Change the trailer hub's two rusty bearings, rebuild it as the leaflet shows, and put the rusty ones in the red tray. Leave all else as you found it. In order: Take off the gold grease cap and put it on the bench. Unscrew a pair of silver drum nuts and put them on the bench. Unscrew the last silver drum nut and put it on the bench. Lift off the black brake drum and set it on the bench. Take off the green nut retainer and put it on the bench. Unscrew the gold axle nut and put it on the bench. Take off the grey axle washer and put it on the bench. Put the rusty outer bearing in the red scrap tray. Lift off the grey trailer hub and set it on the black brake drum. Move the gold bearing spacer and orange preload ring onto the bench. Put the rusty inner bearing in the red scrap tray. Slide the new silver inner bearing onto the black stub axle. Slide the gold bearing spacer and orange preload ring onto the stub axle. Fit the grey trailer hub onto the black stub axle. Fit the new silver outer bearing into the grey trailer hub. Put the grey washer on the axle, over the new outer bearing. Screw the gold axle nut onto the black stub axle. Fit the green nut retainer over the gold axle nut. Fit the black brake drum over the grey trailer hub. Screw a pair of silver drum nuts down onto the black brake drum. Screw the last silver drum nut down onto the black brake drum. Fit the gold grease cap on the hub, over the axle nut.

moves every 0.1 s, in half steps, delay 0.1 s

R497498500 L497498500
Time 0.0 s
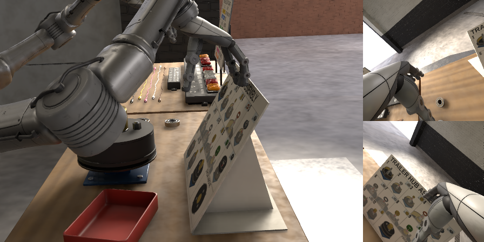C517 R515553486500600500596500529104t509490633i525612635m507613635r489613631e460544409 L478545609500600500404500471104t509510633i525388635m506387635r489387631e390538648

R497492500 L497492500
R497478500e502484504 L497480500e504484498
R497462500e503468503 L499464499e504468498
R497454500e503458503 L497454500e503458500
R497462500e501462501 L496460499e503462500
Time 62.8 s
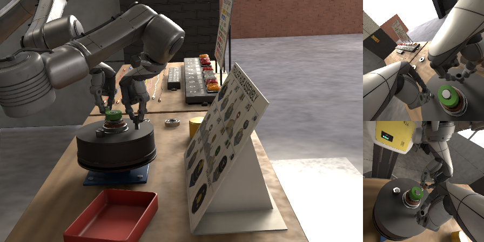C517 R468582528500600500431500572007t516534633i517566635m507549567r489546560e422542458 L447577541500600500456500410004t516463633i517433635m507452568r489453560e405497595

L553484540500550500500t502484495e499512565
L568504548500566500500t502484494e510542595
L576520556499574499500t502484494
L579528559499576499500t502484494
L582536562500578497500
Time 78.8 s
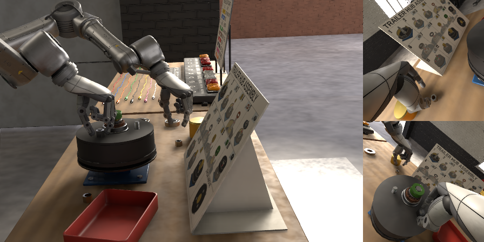C517 R446586515499600501600501501011t516532634i517570635m507548575r489544566e400508430 L493601572500600499414500550017t515473634i516426635m507453580r489457571e404527639

R499498499497620500500t500501500i499499500m500499506r500500506
R497496500497620500500t501504500i500496500r500500505e520480624
R497496500494612500500t501504500i500496500
R496496502494572500500i500496500
R497498500497530500500t500498500i500496500
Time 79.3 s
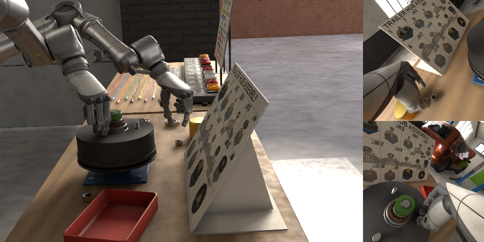C517 R446586515500600501552501415008t516533634i517569635m507547580r489544571e406501458 L494601573500600499414500550017t515473634i516426635m507453580r489457571e404527639

Rt500501500i500497499
Rt500508498i501491497m500500497r500500498
R496498499500492500500t501508498r500500497
R497498500500454500500t500507498i501494498m500500496r500500497
R499498499500412500500t500507498i501493498m500500496r500500497
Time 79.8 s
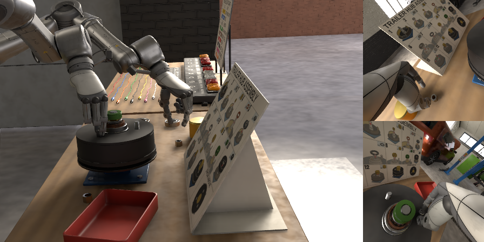C517 R446586515500600500542500409006t516534634i517567635m507547578r489544569e406502462 L494601573500600499414500550017t515473634i516426635m507453580r489457571e404527639

R497498497500388500500t500507499i501491498r500500497e488514400
R496498496501382499500t500509498i501490497m500500497r500500497
R496498496503382500500t501511497i502489497m500500497r500500497
R497498497503382500500t500513496i502486496m500500497r500501497e473544378
R497498497503382500500t501514496i503485495m500500497r500501497
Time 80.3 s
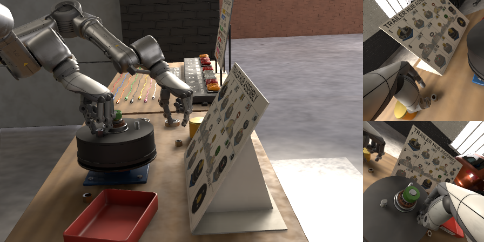C517 R446586515500600499597500478005t516536634i517566635m507547573r489544565e403506438 L493601573500600499414500550017t515473634i516426635m507453580r489457571e404527639

R497498497501388499500t500511496i502488496r500500498
R497498497503426500500t500504499i501496499m500500501r500499501
R497498497503468500500t500499500i499500500r500499502e488508478
Ri500501500
R499498499503506500500t500499500
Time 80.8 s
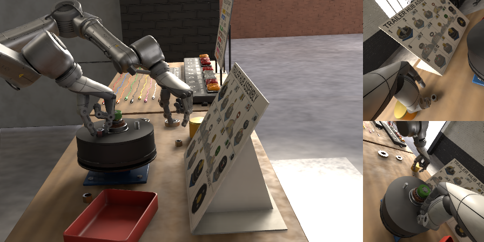C517 R446586515500600499587500550005t516536634i517567635m508547572r489544563e397512420 L494601572500600499414500550017t515473634i516426635m507453580r489457571e404527639

R499500499501546501500t500499500i500500499
R499500499500588500500t500497500i500502500e530478567
R499498501500614500500t500496500i500503500
R497496503499620499500e536460619
R497496503497620500500m500500501r500500501
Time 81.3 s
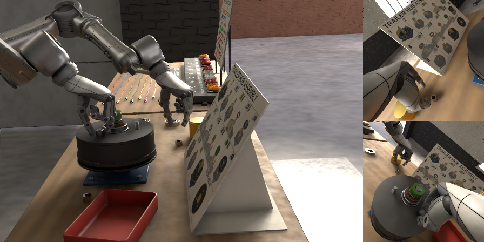C517 R446586515499600501600501501010t516532634i517570635m507547572r489544564e400509430 L494601572500600499414500550017t515473634i516426635m507453580r489457571e404527639

R497496500496618499500t500501500i499499500m499500508r500500507e525470628
R499498499497618500500t501504501i500496500
R497498500497612500500
R497498500496574502500i500495500
R496498499496532502500t500499500i500498500
